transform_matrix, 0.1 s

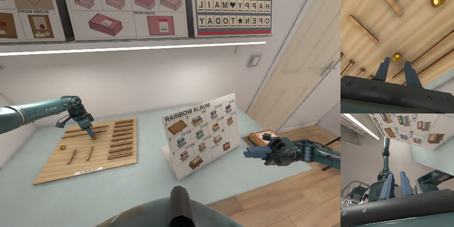R 359 -261 196, -11 99 2, 1 2 -100, 16. L 520 492 57, -2 -1 -100, 65 76 -2, 36. Base. Head 4 39. Camera 115 6 557, 78 5 -63, 7 -100 0
right matrix: 0.994 0.009 -0.106 0.359 0.106 0.019 0.994 -0.261 0.011 -1.000 0.018 0.196; gripper: 0.016
left matrix: -0.762 0.647 -0.020 0.520 0.648 0.762 -0.011 0.492 0.008 -0.021 -1.000 0.057; gripper: 0.036
base: 0.000 0.000 0.000
head: 0.068 0.681

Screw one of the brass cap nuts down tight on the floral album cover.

left matrix: -0.762 0.647 -0.020 0.521 0.647 0.762 -0.011 0.492 0.008 -0.021 -1.000 0.047
head: 0.068 0.678
